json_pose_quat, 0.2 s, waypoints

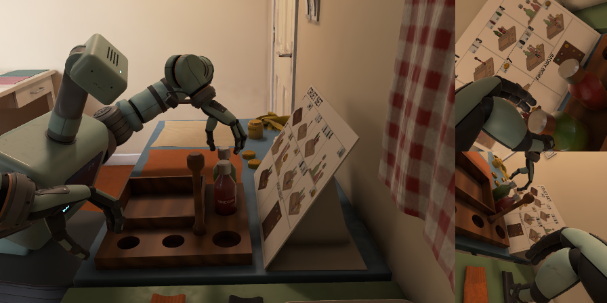R 417 -355 172, 38 14 -91, 52 79 34, 40, tips 13 13 104, 18 66 105, 4 65 105. L 527 68 148, 0 0 -100, -99 17 0, 46, tips 12 -10 104, 17 -69 106, 3 -69 105. Base. Camera 671 -783 482, -15 92 -37, 99 15 -2
{"right": {"position": [0.417, -0.355, 0.172], "rotation": [0.163, 0.299, 0.931, 0.128], "gripper": 0.040, "thumb": [0.013, 0.013, 0.104], "index": [0.018, 0.066, 0.105], "middle": [0.004, 0.065, 0.105]}, "left": {"position": [0.527, 0.068, 0.148], "rotation": [0.002, -0.644, 0.765, 0.001], "gripper": 0.046, "thumb": [0.012, -0.010, 0.104], "index": [0.017, -0.069, 0.106], "middle": [0.003, -0.069, 0.105]}, "base": [0.000, 0.000, 0.000]}

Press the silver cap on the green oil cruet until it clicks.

{"right": {"middle": [0.004, 0.066, 0.105]}, "left": {"position": [0.526, 0.068, 0.159], "middle": [0.003, -0.068, 0.105]}}
